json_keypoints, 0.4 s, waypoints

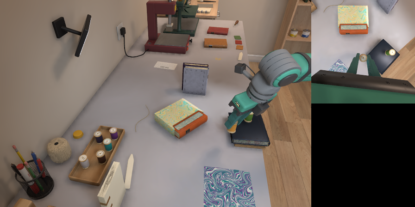R 569 59 118, 34 -2 -94, -6 -100 0, 29. Camera 214 560 658, 68 -38 -62, -51 -86 -4
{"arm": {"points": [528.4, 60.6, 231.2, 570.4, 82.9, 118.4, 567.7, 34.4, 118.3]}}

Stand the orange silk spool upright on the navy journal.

{"arm": {"points": [515.9, -20.3, 211.3, 557.3, -3.1, 98.1, 554.6, -43.4, 98.2]}}
